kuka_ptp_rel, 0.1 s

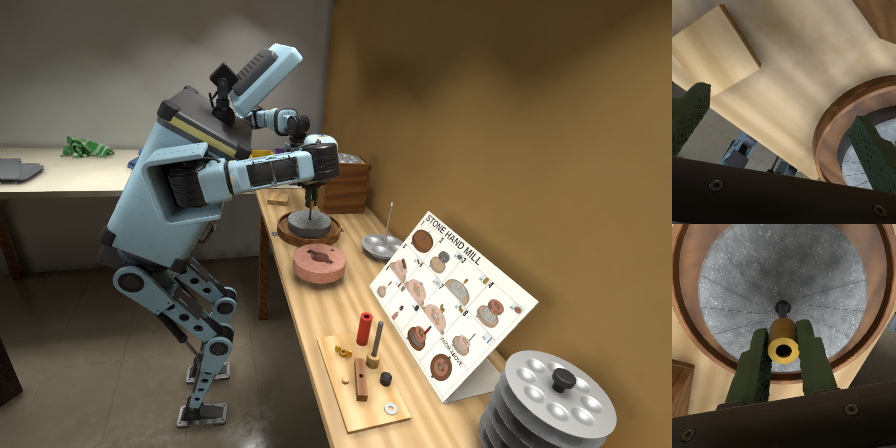R joints 130 -1 -101 91 -77 79 -38, 422 86 927, 0 0 -100, -80 -61 0, 21. L joints 122 72 -84 131 97 -96 -83, 380 311 965, 0 0 -100, 61 -80 0, 110. Torso joints 391. Base. Camera 230 -1137 1476, 21 87 -45, 98 -18 11

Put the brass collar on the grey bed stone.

R: PTP_REL {A1 -1.31, A2 -0.17, A3 -1.06, A4 -0.02, A5 -1.35, A6 -1.07, A7 0.27}
R: GRIP(0.3)
L: PTP_REL {A1 0.06, A2 -0.03, A3 0.04, A4 0.00, A5 0.05, A6 -0.05, A7 0.03}
